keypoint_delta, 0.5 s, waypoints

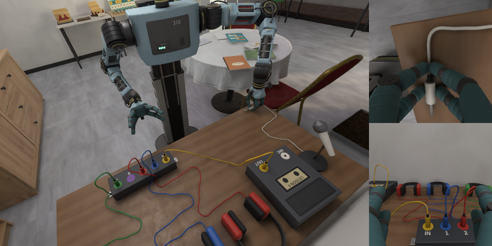R -194 471 512, 50 -3 -87, -87 0 -50, 112, tips 19 -66 131, 19 66 131, -19 66 131, -19 -66 131. L 343 645 774, 4 100 1, 35 0 -94, 0, tips 19 5 133, 19 -9 133, -19 -14 131, -19 15 131. Base. Camera 661, -6 69 72, 100 9 0

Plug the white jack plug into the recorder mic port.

R501500500500500499500500499t500501500i500500500m500499499r500500500 L500500500502501496499501505t500467476i500545462m500543468r500457468 B500500500
